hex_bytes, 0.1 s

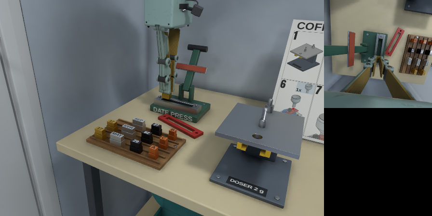R 20 241 681, 0 100 0, -50 0 -87, 11. Camera 324, 1 42 91, 100 -2 0

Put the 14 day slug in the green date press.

803801834800800800FFF
